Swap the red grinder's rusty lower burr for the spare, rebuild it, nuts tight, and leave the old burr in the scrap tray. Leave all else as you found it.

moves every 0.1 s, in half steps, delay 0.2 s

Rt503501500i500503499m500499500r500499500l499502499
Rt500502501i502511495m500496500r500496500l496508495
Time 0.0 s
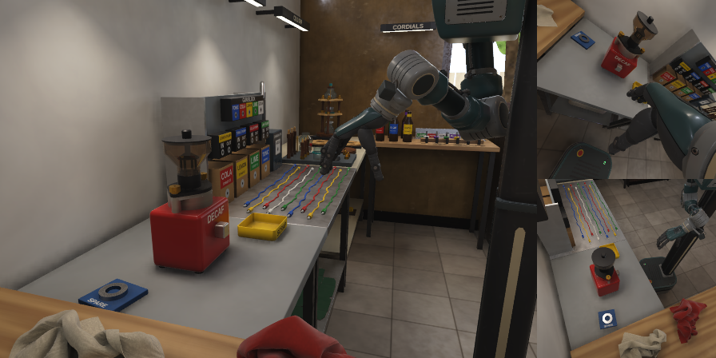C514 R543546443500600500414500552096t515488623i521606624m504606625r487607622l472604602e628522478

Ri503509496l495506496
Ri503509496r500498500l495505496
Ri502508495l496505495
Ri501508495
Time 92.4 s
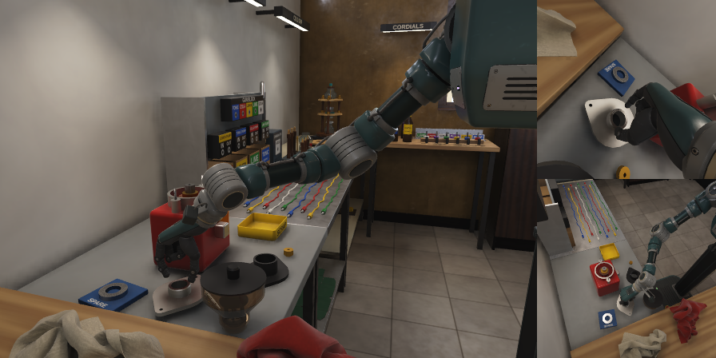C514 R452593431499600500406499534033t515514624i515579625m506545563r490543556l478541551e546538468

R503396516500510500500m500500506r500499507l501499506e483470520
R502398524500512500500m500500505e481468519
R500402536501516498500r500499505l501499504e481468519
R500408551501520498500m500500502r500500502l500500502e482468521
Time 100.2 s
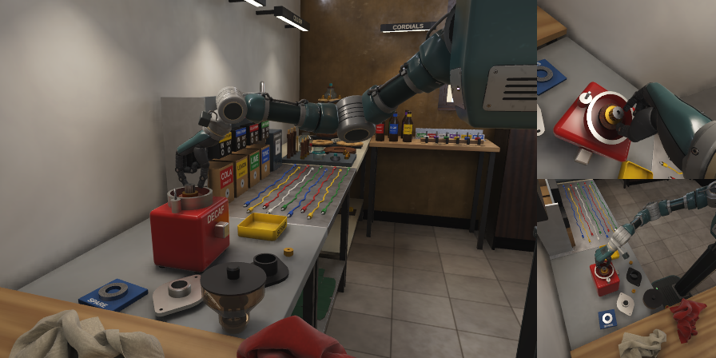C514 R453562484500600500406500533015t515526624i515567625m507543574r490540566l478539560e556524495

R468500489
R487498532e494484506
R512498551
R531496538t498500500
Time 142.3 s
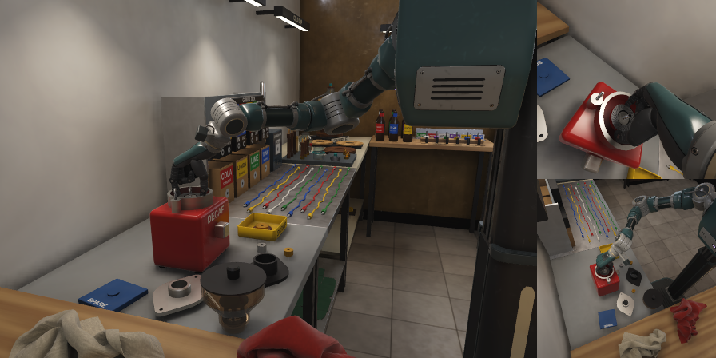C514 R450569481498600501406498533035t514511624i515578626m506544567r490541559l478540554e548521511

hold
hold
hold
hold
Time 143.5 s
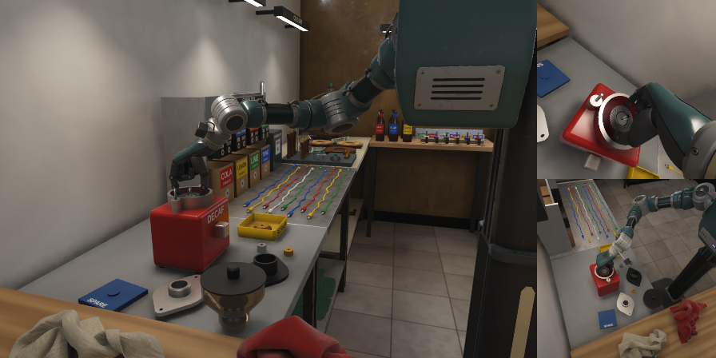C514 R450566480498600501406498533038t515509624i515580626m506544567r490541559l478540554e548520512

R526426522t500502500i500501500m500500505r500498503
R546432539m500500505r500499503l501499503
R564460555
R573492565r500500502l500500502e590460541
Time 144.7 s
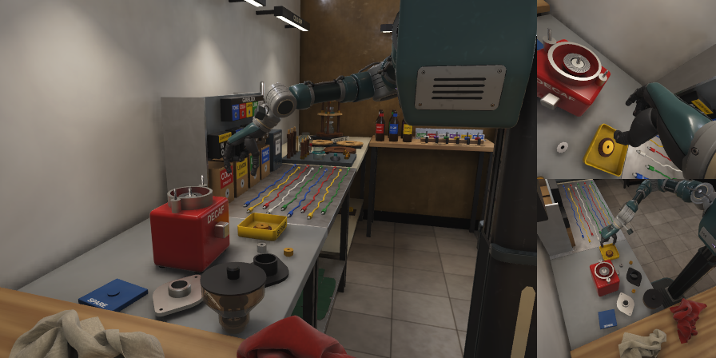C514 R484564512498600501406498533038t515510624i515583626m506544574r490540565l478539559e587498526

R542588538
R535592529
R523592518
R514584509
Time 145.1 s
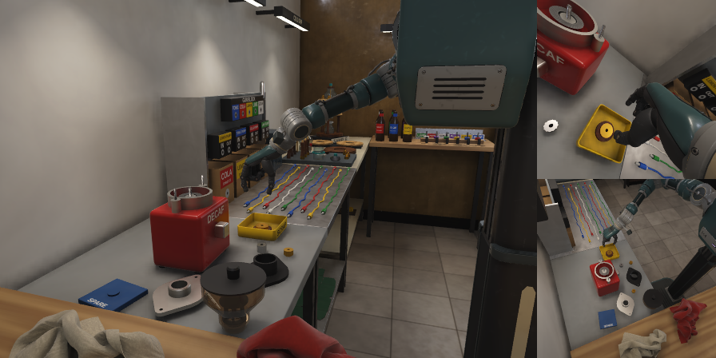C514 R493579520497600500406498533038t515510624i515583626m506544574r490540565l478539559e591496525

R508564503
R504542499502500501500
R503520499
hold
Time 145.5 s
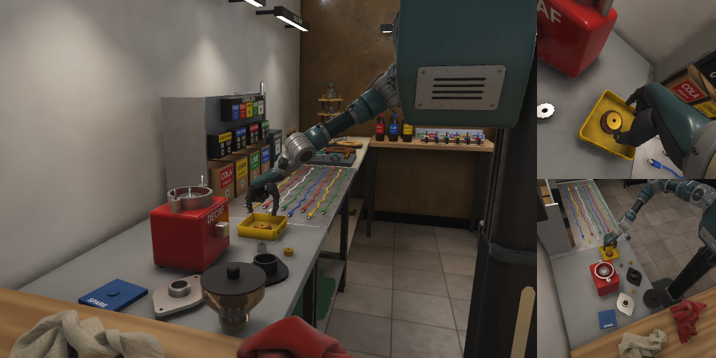C514 R496595523497600500406497533038t515510624i515583626m506544574r490540565l478539559e590504523

hold
hold
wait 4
R501514496t500505501i500496500e492504499
R501530496
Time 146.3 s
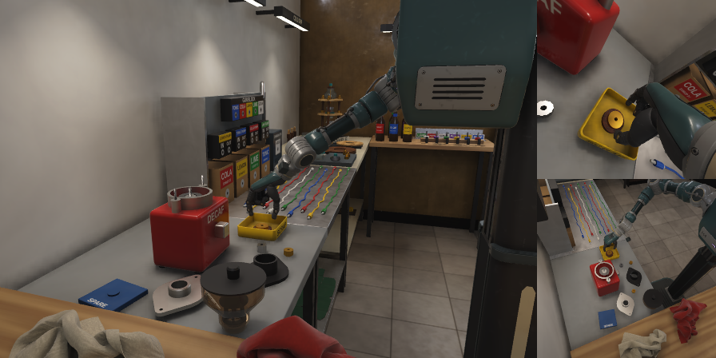C514 R496597523497600501406497533038t515510624i515583626m506544574r490540565l478539559e590506523

R501534496t500505500i500496500
R501530498t500503500i500495500
R501522498t500503500i500495500
R501514498t500504500i500496500
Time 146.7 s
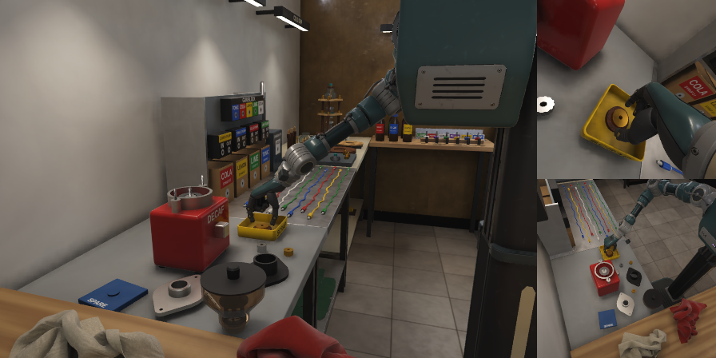C514 R496603522497600501406497533030t515516625i515578626m506544574r490540565l478539559e588509522

Rt500502499i500496499
R501500496t501512498i501487498m500500498r500501499l501500498
Rt501512498i501487497m500500497r500500497
Rt501512498i501488497m500500497l501500497
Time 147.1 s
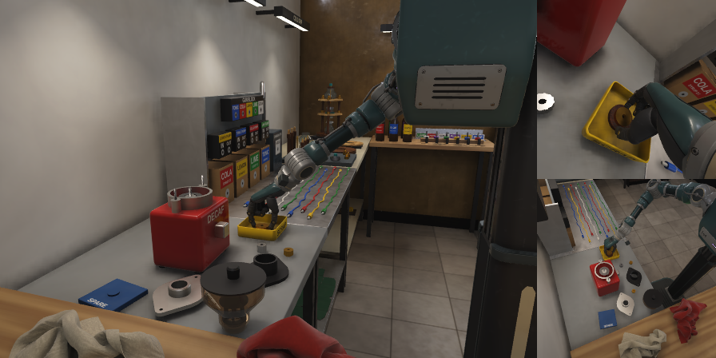C514 R496605522497600501406497533023t515520624i515572625m506544574r490540565l479539559e588511521

Rt501506499i501494499m500500497r500500497
R503500499t501504500i501497500m500500497r500500497l500500497
Rt501502500i501498500m500500497r500500497
R502502501t501501500i500498500m500500497r500501498l500501498
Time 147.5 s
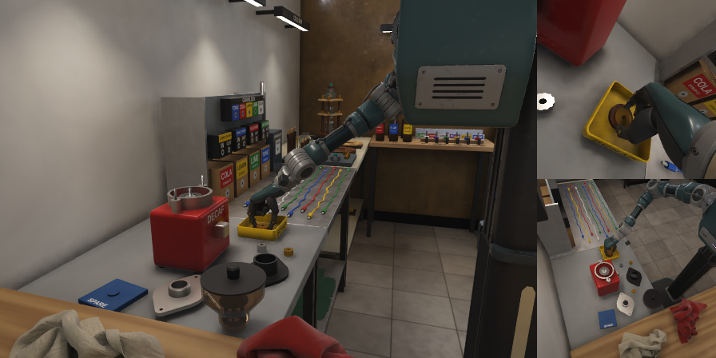C514 R496605522497600501406497533022t515521624i515571625m506544570r490540562l479539556e588511521

Rt500501500i499499500m500500499
R501502498t500501500i499500500m500500501r499501501l500501501
Rt500501500m500500502r499501502l500500502
Rm500500503r500500502
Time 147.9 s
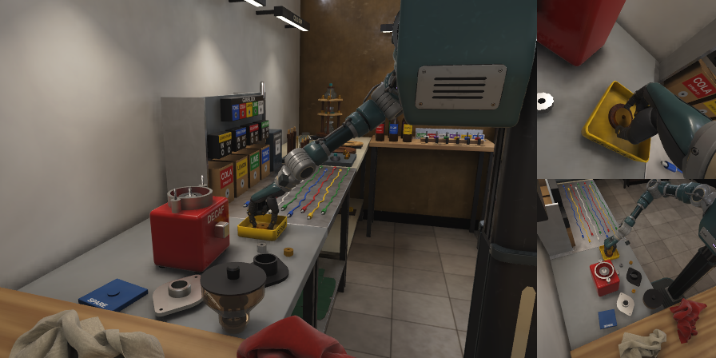C514 R496605523497600501406497533023t515519624i515571625m506544568r490541560l479540554e588511521

Rt500502500i501498500m500500501
R503500497t500504500i501496500
hold
Ri500495499m500500499r500501499
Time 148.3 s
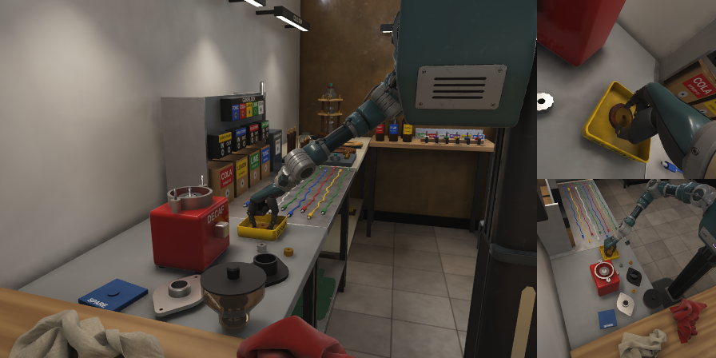C514 R496605523497600501406497533023t515520624i515572625m506544570r490541562l478540556e588511521

R501500498t500505499l500500499
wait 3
R501498496
R501496496
R501492498
R501472498
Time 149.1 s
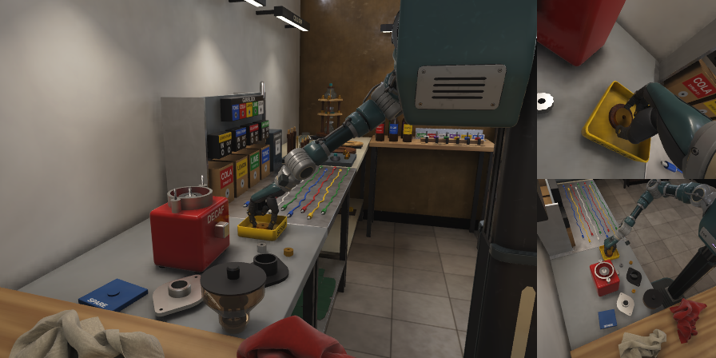C514 R496605523497600501406497533022t515520624i515571625m506544569r490541561l478540555e588511521

R501448496
R496420492
R491402489
R482392479
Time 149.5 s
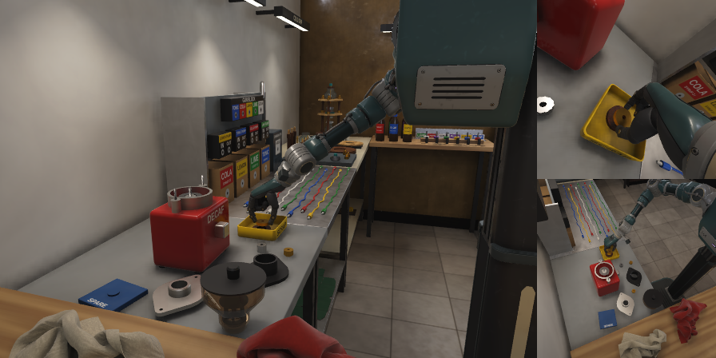C514 R496598522497600501406497533022t515520624i515571625m506544569r490541561l478540555e590505523

R474394470
R464400463
R456406456
R446414446
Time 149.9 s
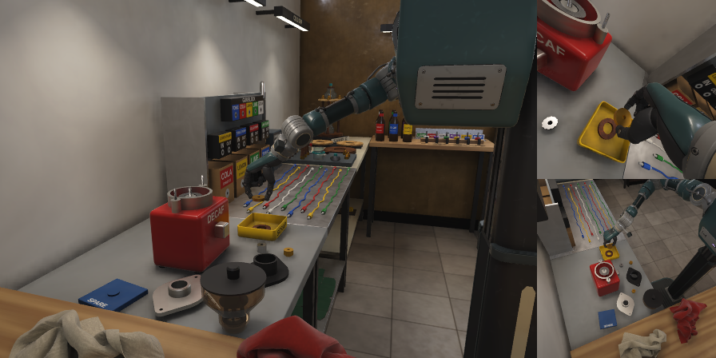C514 R491576518497600501406497533022t515520624i515571625m506544569r490541561l478540555e590497525

R442424440
R436432434
R433440431e420534492
R429448428e410534486
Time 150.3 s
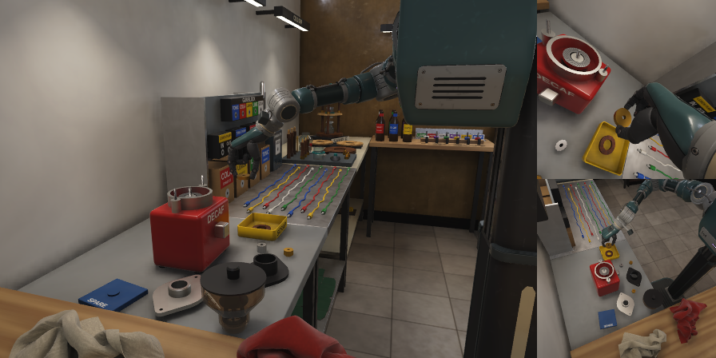C514 R479560507497600501406497533022t515520624i515571625m506544569r490541561l478540555e580502525

R428456427e404534478
R424468424e398532470
R424486426
R435518436
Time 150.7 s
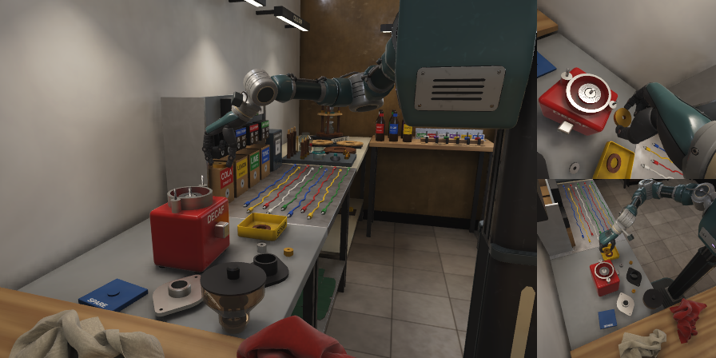C514 R464549493497600501406497533022t515520624i515571625m506544569r490541561l478540555e560509521

R453546450
R475552473
R493542489
R501522496
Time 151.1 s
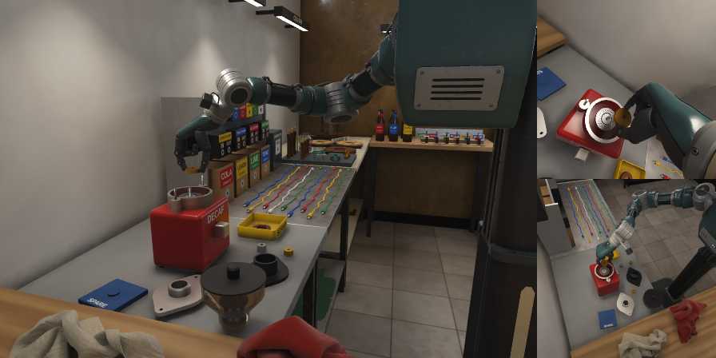C514 R451555481498600501406497533022t515520624i515571625m506544569r490541561l478540555e547516514

hold
hold
hold
hold
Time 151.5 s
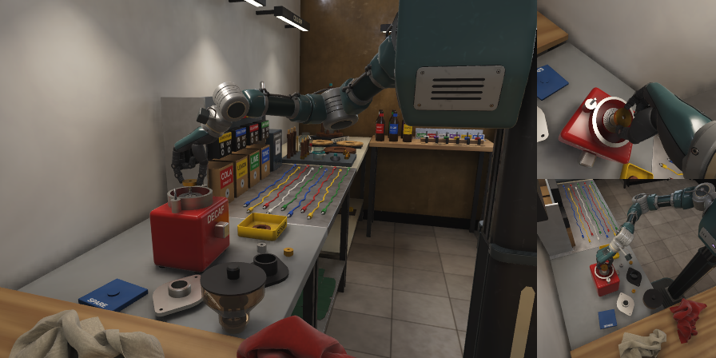C514 R451559481497600501406497533022t515520624i515571625m506544569r490541561l478540555e548518513

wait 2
R499500497
R497502497
R497504497
R499506497
R501510498
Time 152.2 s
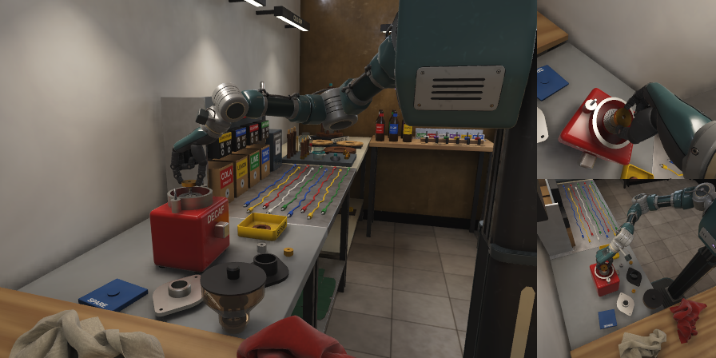C514 R450560481497600501406497533022t515520624i515571625m506544569r490541561l478540555e547518513

R503510497
R503508497
R501508496
R501510498
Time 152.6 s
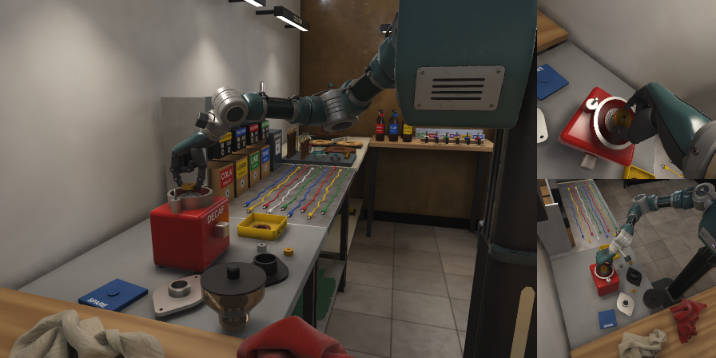C514 R450562481497600501406497533022t515520624i515571625m506544569r490541561l478540555e548519512

R501510498
R501508498
R501508496
R501508496
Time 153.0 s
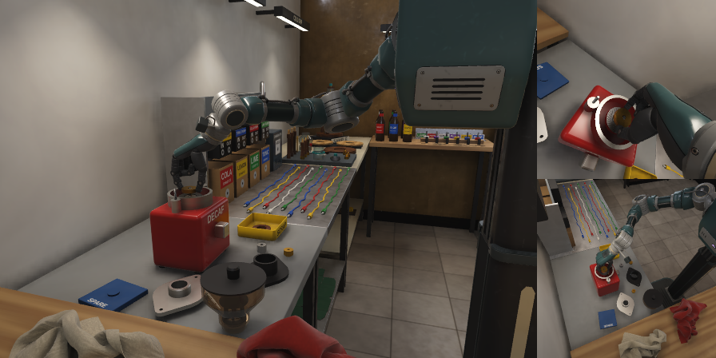C514 R450564481497600501406497533022t515520624i515571625m506544569r490541561l478540555e548520512

R501508498
R501508498
R501508498
R501498498
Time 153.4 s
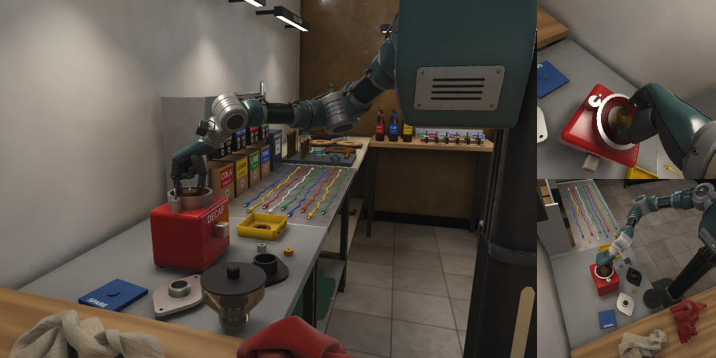C514 R450566481497600501406497533022t514520624i515571625m506544569r490541561l478540555e548520512

hold
hold
hold
hold
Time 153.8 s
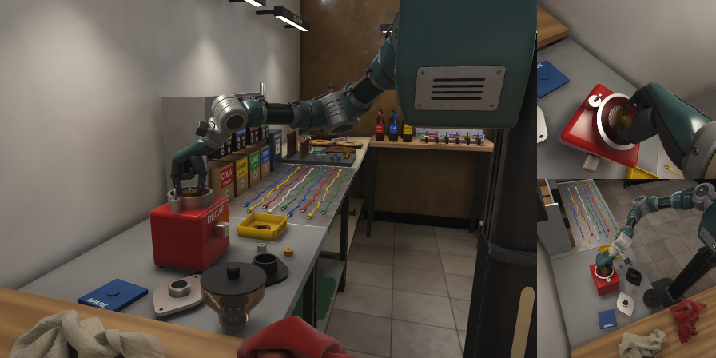C514 R450566481497600501406497533022t514520624i515570625m506544569r490541561l478540555e548520512

hold
Rt501504500
R503496497t500502500i500499500
Rt500499500i500501500
R501494496i500501500
R501482498t500498500i500502500
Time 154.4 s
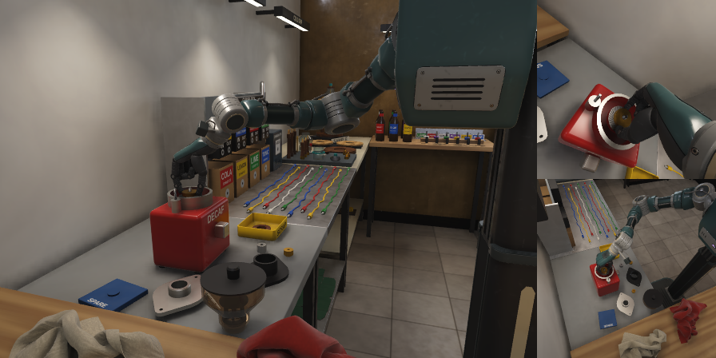C514 R450566481497600501406497533023t514520624i515571625m506544569r490541561l478540555e548520512

R501466498t500496500i500505500m500500501r500500501l500500501
R501456498i500505500m500500503r500500502l500500502
R501456496501500498500i500504500m500500504r500499503l501499503
R501466496499500496500m500500504r500499503
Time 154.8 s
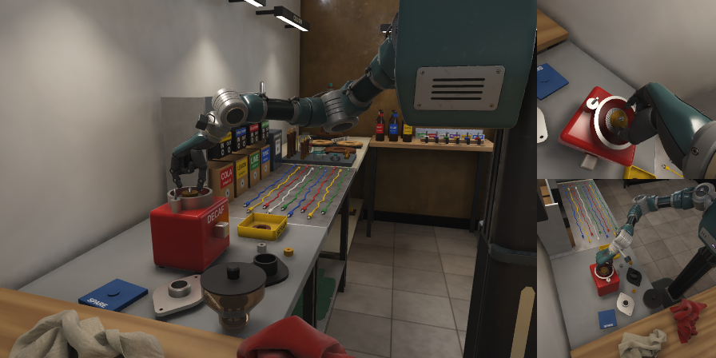C514 R450560481497600501406497533028t514516624i515575625m506544570r490541562l478540556e547518512

R501476496497500495500t501500500i500501500r500499503l500500502
R501488498499500496500l500500502
Rm500500501
hold
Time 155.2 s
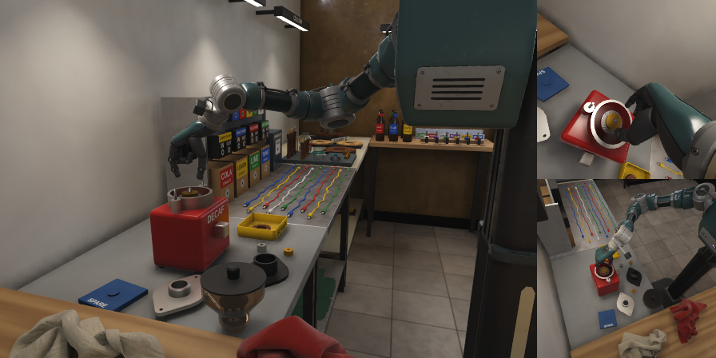C514 R450555481500600500406500533030t515516624i515577625m506543574r490540565l479539559e545516513

hold
R501498498
R496498499 B498500500
R491498501 B495500500
R489498502 B493500500
R486498504 B491501499
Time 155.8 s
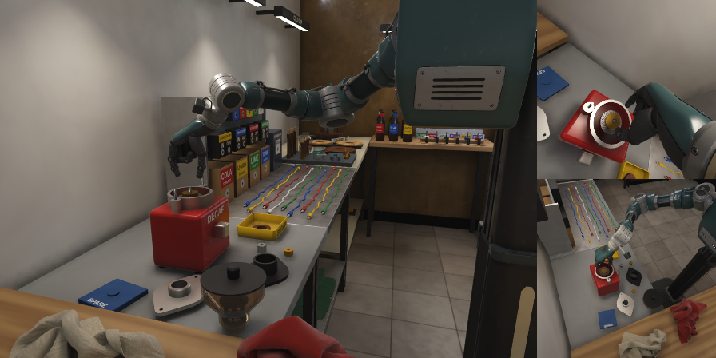C514 R450555481500600500406500533030t515516624i515577625m506543574r490540566l479539560e545516512

R482500504 B489501499
R477500505 B487501500
R475498506 B485500500
R472498507 B485500499
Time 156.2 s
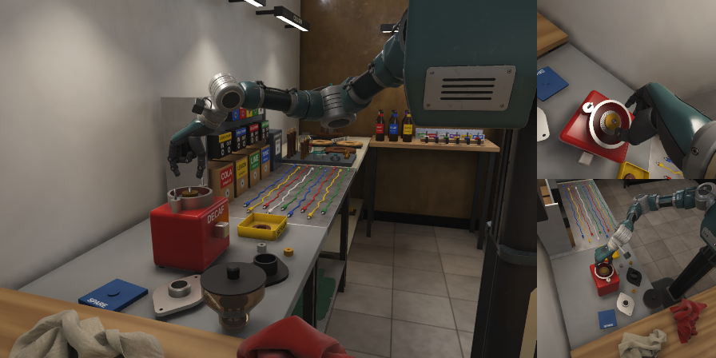C514 R450555481500600500406500533030t515516624i515577625m506543574r490540566l479539560e547516510

R472498507 B484500499
R472498507 B484501499
R472498507 B484501500
R472498507 B485501499
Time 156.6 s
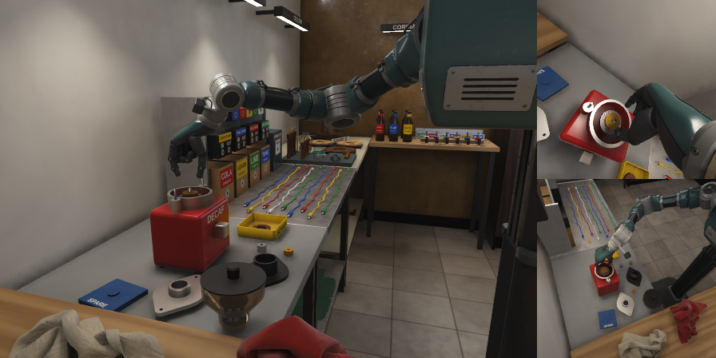C514 R450555481500600500406500533030t515516624i515577625m506543574r490540566l479539560e549516505

R472498507 B486501500
R477500507 B487501499
R480498504 B488500500
R484498505e489492496 B490500500
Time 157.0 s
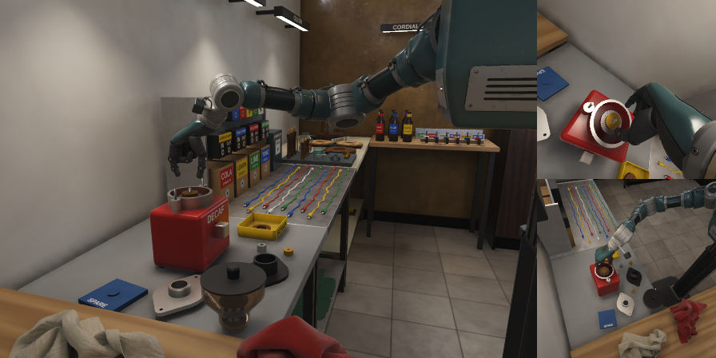C514 R450555481500600500406500533030t515516624i515577625m506543574r490540566l479539560e551515500

R488498504e490490499 B492500500
R491500501 B494500499
R494500498
hold
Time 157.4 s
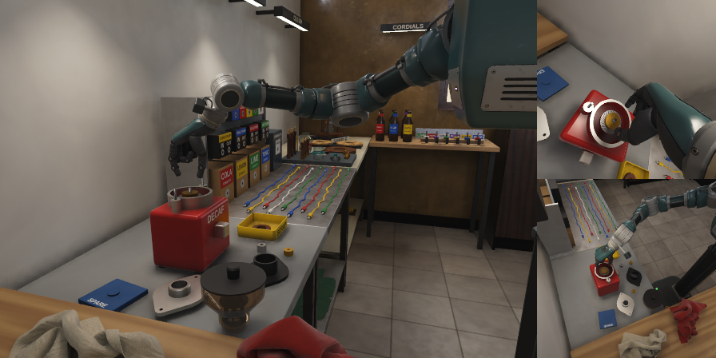C514 R450555481500600501406500534030t515516624i515577625m506543574r490540566l479539560e552514498

hold
hold
hold
hold
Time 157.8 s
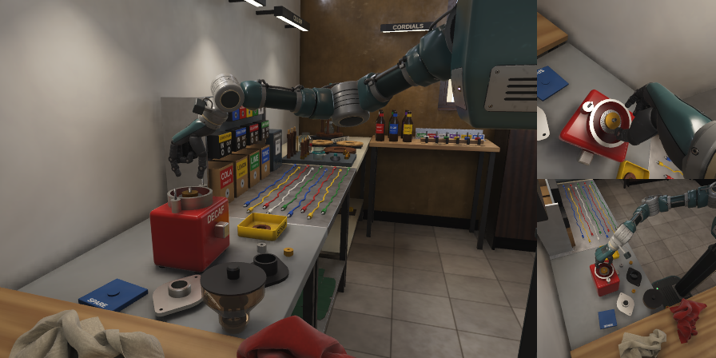C514 R450555481500600501406500534030t515516624i515577625m506543574r490540566l479539560e552514498

R513492500500490500500
R527486503500480500500
R554494508500472500500
R578510512500466500500
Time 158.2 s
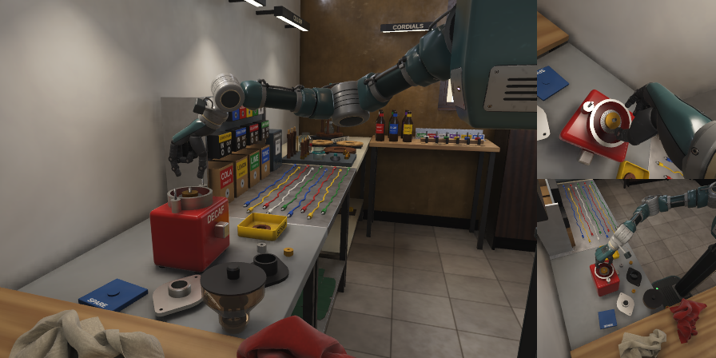C514 R452554481500600500404500529030t515516624i515577625m506543574r490540566l479539560e555513501

R596524516500462500500
R600532517500462500500
R599544514500464500500
R595554513500466500500
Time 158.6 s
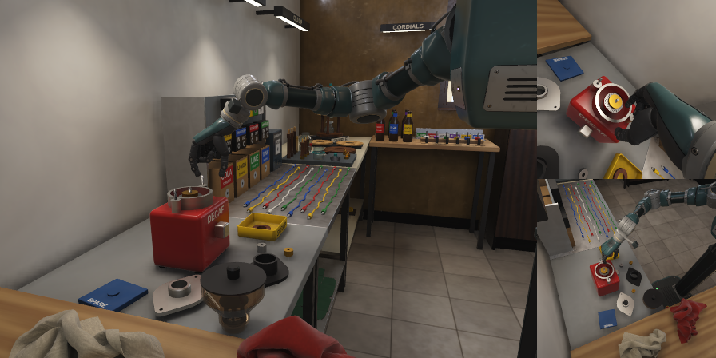C514 R468557484500600501400500505030t515516624i515577625m506543574r490540566l479539560e574512510

R585570512500468500500e578486520
R572582512500472500500e559490512
R554594510500476500500
R540602505500480500500
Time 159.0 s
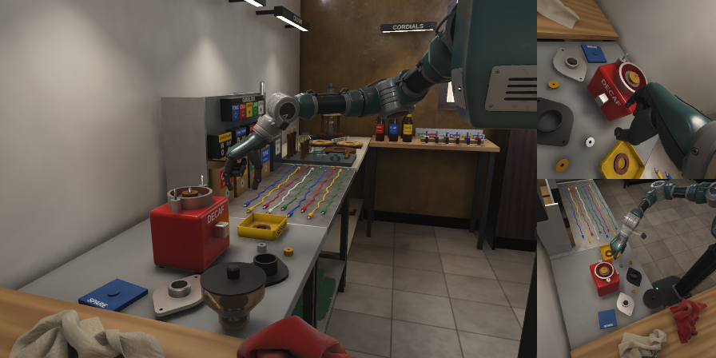C514 R487569487500600501402500480030t515516624i515577625m506543574r490540566l479539560e590510514

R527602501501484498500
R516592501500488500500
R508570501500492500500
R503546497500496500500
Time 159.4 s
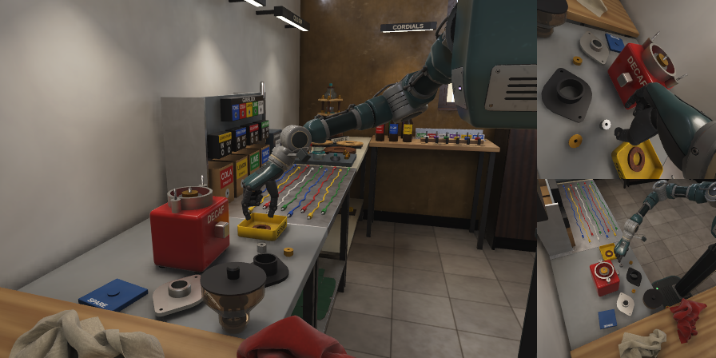C514 R495588489500600500405500468030t515516624i515577625m506543574r490540566l479539560e593513513

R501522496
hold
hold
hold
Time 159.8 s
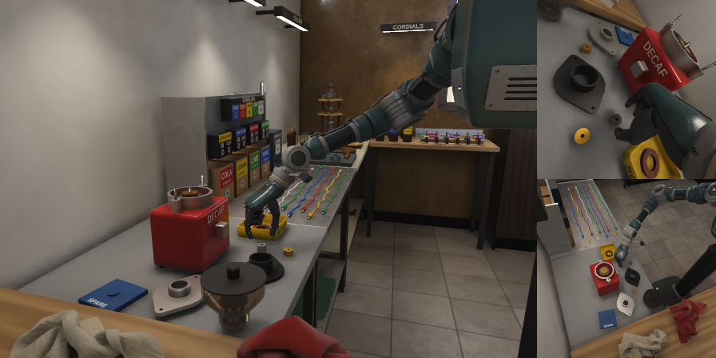C514 R496599489500600500407500465030t515516624i515577625m506543574r490540566l479539560e591518510

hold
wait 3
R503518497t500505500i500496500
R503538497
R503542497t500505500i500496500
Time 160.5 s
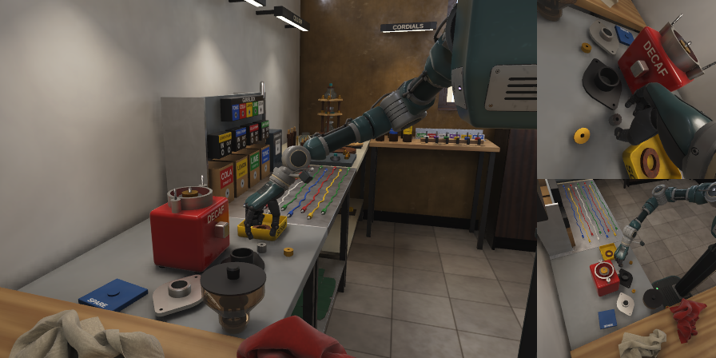C514 R496599489500600500406500465029t515516624i515577625m506543574r490540566l479539560e591518510

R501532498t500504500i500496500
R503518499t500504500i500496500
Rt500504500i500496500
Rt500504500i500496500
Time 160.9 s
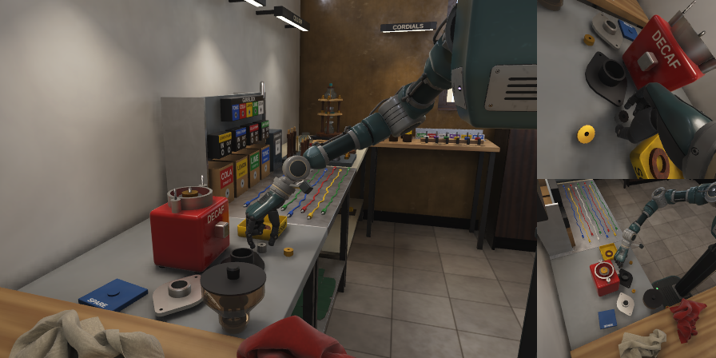C514 R496607489500600500406500465021t515522624i515572625m506543574r490540566l479539560e590522508

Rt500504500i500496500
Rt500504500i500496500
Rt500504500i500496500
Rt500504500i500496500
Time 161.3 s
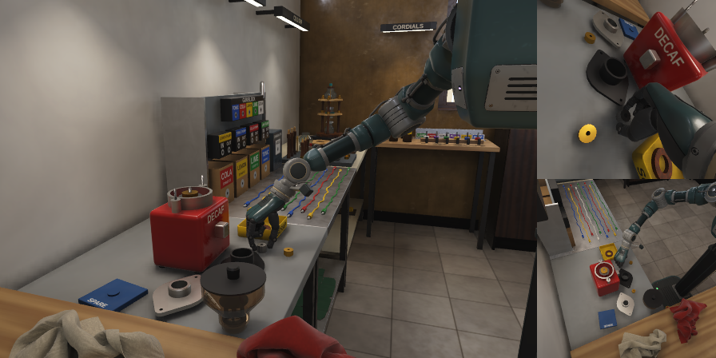C514 R496608489500600500406500465014t515526624i515567625m506543574r490540566l479539560e590522508

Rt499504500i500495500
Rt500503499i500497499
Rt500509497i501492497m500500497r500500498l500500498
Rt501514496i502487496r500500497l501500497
